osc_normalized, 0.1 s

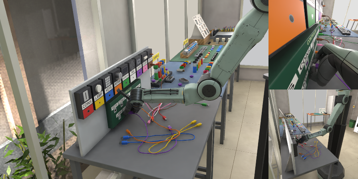R 517 -507 896, 40 -43 -81, -73 -68 0, 0, tips 21 40 129, 25 65 130, 8 54 76, -14 52 67. Base. Camera 831 767 1550, -26 -89 -36, -95 31 -8

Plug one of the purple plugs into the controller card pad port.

[0.000, 0.000, 0.000, 0.000, 0.000, 0.000, 1.00, 0.000, 0.000, 0.000, 0.000, 0.000, 0.000, 0.000, 0.000, 0.000, 0.000, 0.000, 0.000, 0.000, 0.000, 0.000]
